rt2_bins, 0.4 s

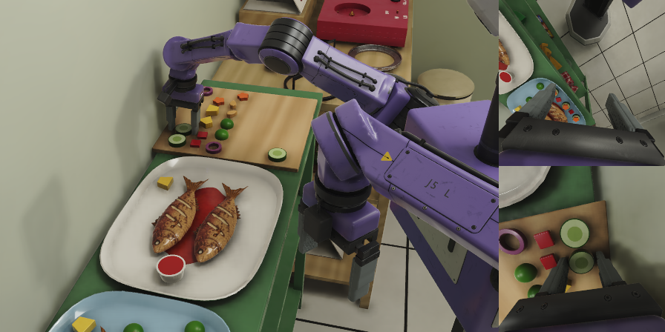R 506 -611 29, 6 -3 -100, 90 -44 7, 53. L 370 139 266, 0 0 -100, -37 93 0, 94. Base. Camera 589 638 844, -16 -78 -61, -98 21 0

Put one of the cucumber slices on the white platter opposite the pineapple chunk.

0 128 128 128 128 128 128 110 128 128 128 128 128 128 0 128 128 128
